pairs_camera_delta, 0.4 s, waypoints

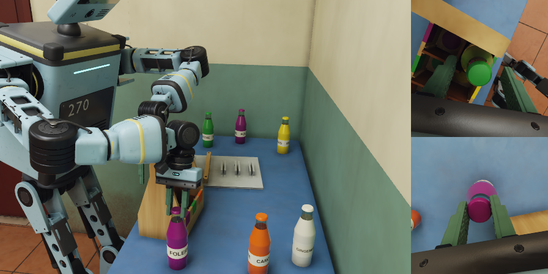R -77 197 958, -8 99 12, -96 -11 26, 29. L -159 133 1107, -2 99 11, -100 -2 0, 60. Base. Camera 697, 1 -94 -35

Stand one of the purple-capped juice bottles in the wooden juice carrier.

R: position x=+0 y=+0 z=+0 rotation rx=+0.0 ry=-0.1 rz=-0.2 grip=-29 | L: position x=+0 y=-7 z=-3 rotation rx=-0.4 ry=+0.1 rz=-0.2 | base forward=+1 left=+0 turn_left=+0.0
